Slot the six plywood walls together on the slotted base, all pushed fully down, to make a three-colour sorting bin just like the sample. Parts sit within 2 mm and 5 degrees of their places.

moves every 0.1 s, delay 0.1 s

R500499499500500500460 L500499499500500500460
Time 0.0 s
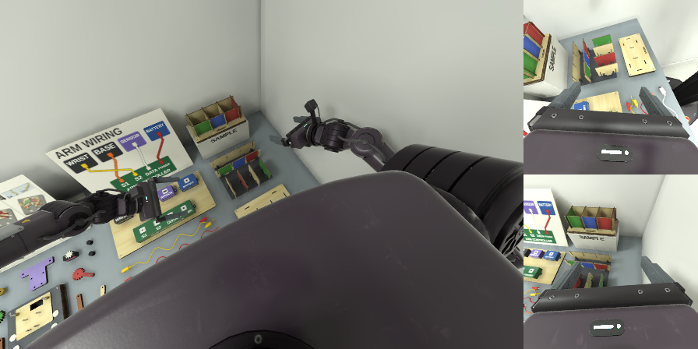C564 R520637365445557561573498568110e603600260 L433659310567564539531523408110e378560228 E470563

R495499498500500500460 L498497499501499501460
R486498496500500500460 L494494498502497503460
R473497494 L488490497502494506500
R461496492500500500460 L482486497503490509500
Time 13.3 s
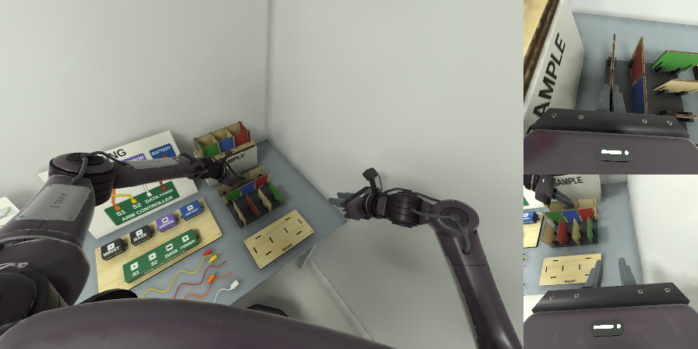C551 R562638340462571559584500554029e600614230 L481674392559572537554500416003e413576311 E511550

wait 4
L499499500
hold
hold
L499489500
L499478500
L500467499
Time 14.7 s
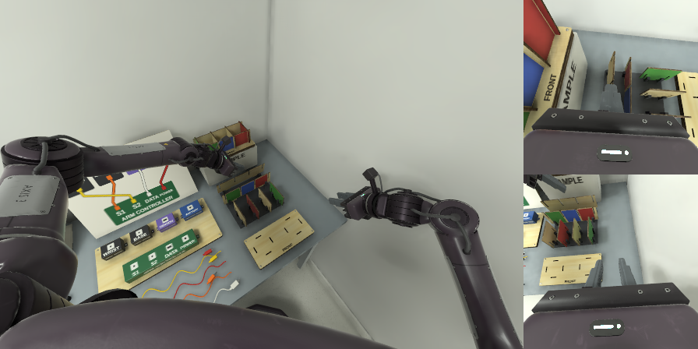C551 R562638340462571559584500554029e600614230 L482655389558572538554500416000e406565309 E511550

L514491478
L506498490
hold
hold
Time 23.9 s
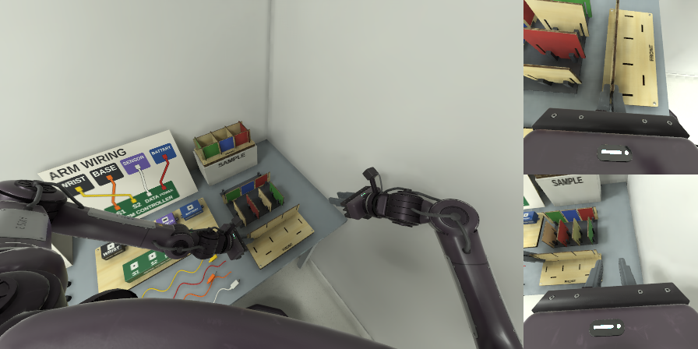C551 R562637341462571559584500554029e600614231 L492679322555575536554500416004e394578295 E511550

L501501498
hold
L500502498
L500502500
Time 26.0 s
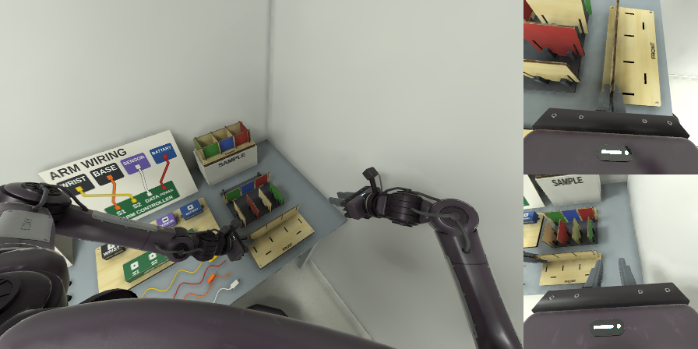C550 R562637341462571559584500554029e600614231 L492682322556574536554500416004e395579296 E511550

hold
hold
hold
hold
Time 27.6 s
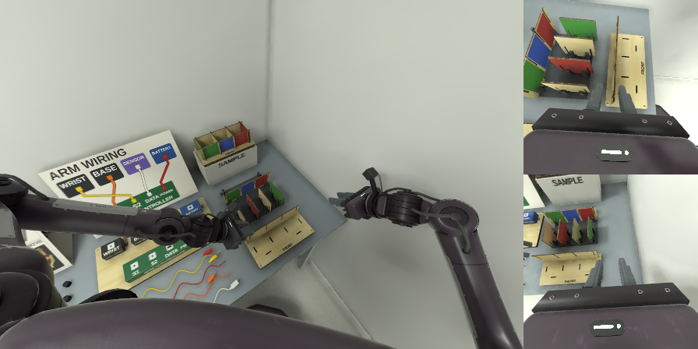C550 R562638341462571559584500554029e600614231 L491661326557574536553500415029e388568292 E511550

L493499538
L492500545
L490501549501499499500e510498513
L490501551e513498516
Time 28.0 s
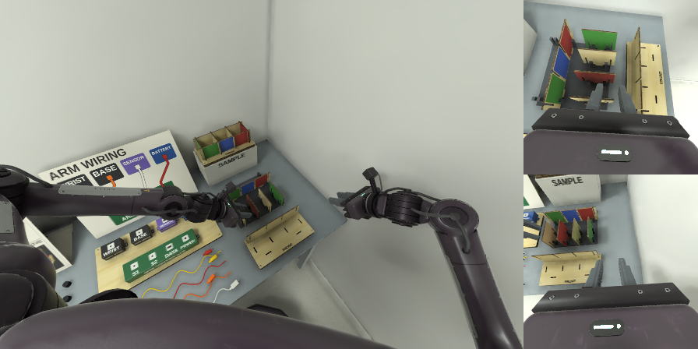C551 R562638341462571559584500554029e600614230 L488660344557574536553500416029e389567294 E511550

L490501551
L490500550
L491500543500500500500
L493500535
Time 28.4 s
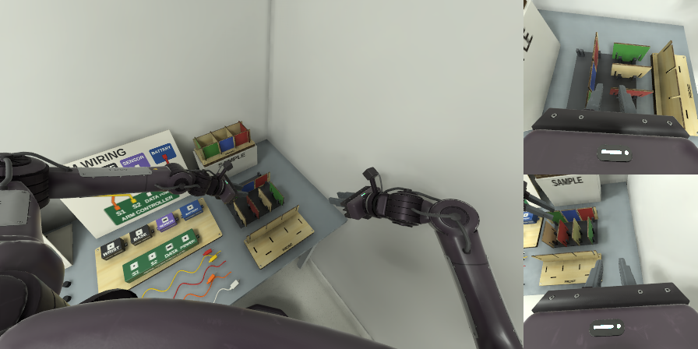C551 R562637341462571559584500554029e600614230 L484661366557573537554500416029e395566300 E511550

L495500524
L498499515
L499499507
hold
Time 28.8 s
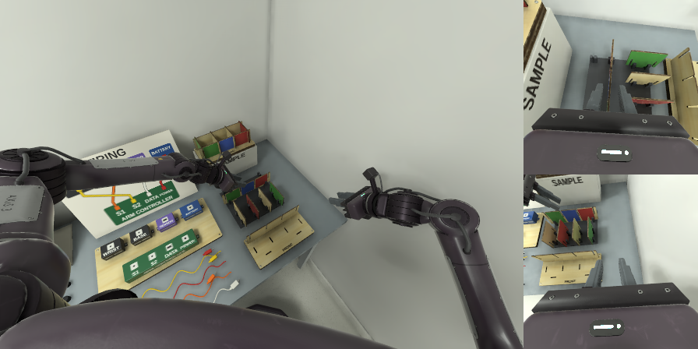C551 R562637340462571559584500554029e600614230 L482661376557573536554500416029e399567304 E511550

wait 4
L499500498
hold
L500500499
hold
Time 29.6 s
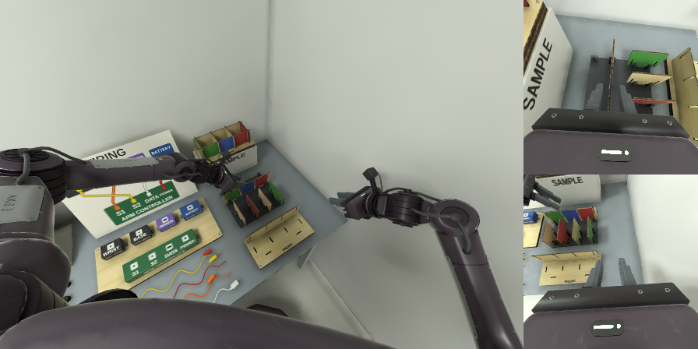C551 R562637341462571559584500554029e600614230 L482662376557573537554500416029e399567304 E511550

hold
L504507501
L509515504
L512520506
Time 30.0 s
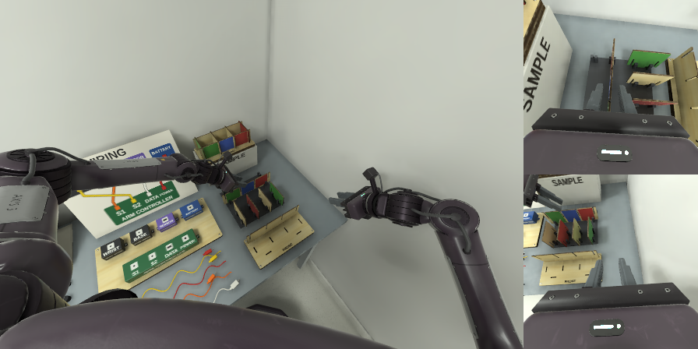C551 R562637341462571559584500554029e600614230 L483664377557574536554500416029e401568305 E511550

L512521508
L510518505
L507511502
L503504500
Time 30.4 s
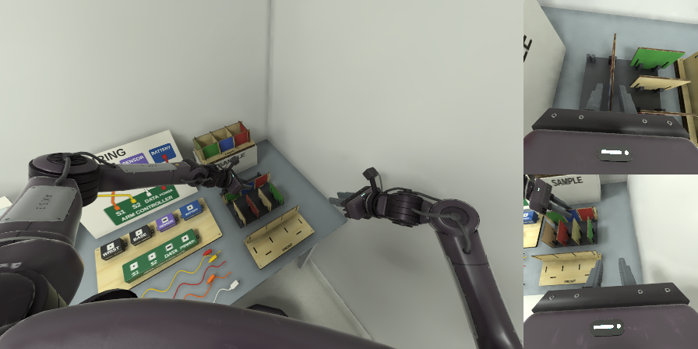C551 R562637340462571559584500554029e600614230 L488673380557573536554500416029e408574308 E511550

hold
L499499499
L499499499500500500472
hold
hold
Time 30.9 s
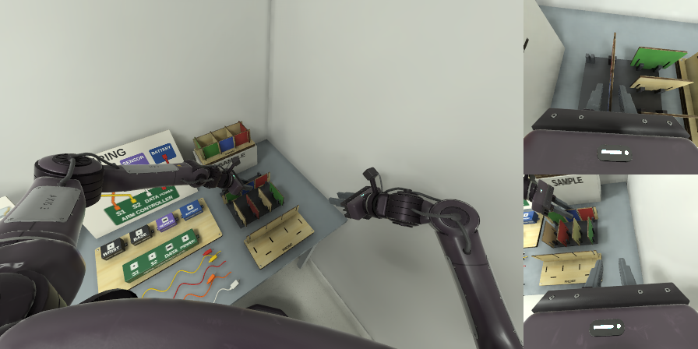C551 R562637340462571559584500554029e600614230 L488673380557573536554500416029e409575309 E511550

hold
L500499499
hold
hold
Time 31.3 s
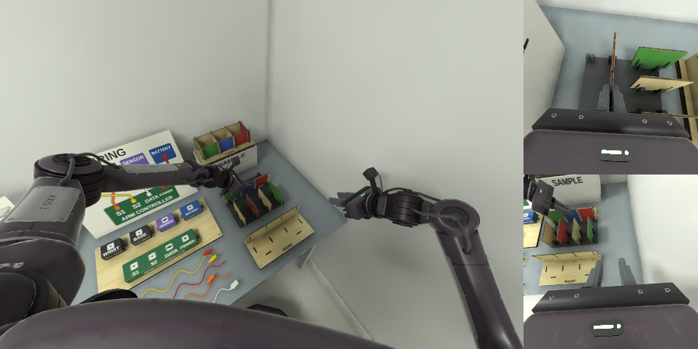C551 R562637340462571559584500554029e600614230 L488673380557573536554500416004e409575309 E511550

hold
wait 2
L500489499
L500478499
L500467499
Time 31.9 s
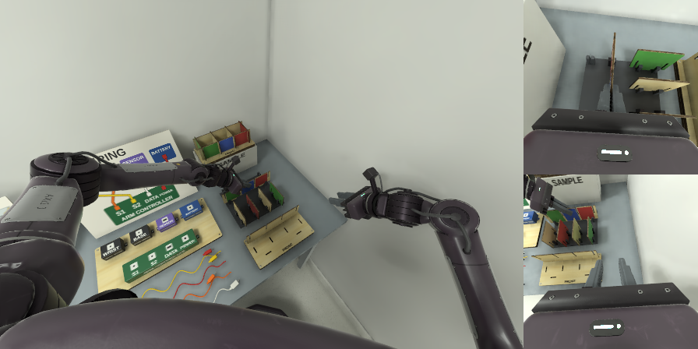C551 R562637340462571559584500554029e600614230 L488670380557574536554500416003e408574309 E511550

L501460497e489478498
L506459491
L511465482
L517479472
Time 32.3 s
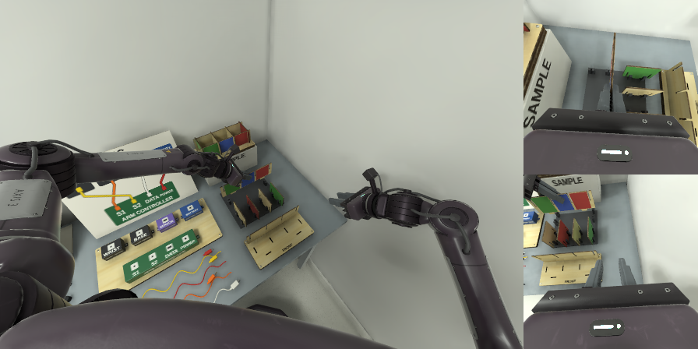C551 R562638340462571559584500554029e600614230 L490655377557573537554500416003e403566307 E511550

L523491464
L528497458
L528499456
L529500454
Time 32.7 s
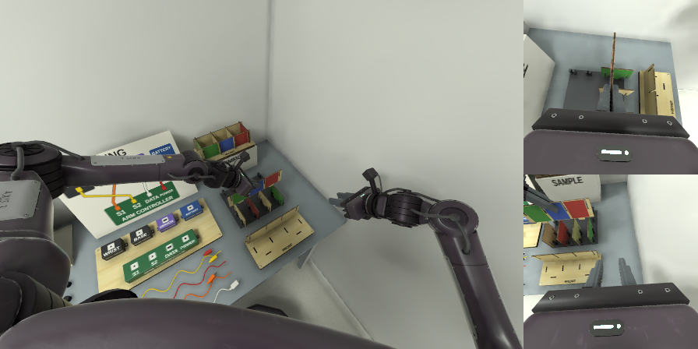C551 R562638341462571559584500554029e600614230 L500651361557574537554500416003e400564305 E511550

L529500453e509506506
L529500453e512506508
L529499455
L528501456
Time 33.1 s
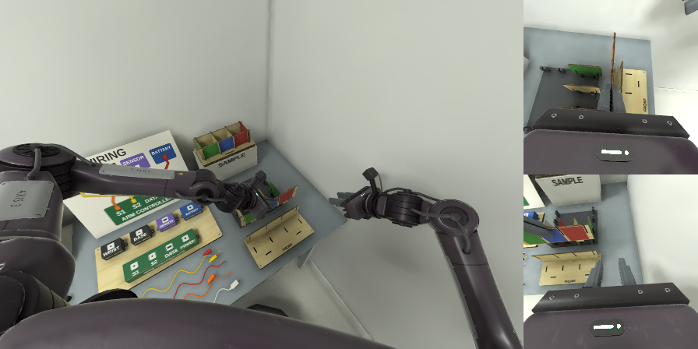C551 R562638341462571559584500554029e600614230 L513651341557573537554500416003e403567307 E511550

L526504459
L522516465
L516527473
L509533484
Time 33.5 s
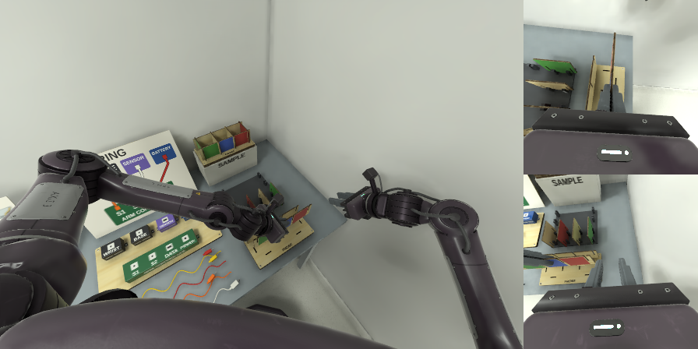C551 R562638341462571559584500554029e600614230 L523656325557574536554500416003e411574311 E511550

L503534492e514516501
L500526497
L499515499
L499507499
